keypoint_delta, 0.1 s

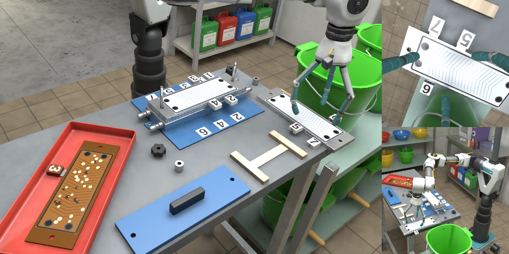R 374 533 745, 5 100 -8, -50 9 86, 100, tips 0 -56 200, 49 28 199, -49 29 200. Base. Camera 587, 4 63 77, 100 -7 0

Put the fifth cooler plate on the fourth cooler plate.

R501519498503500496498501504t500501500i500501500m500500500 B500500500
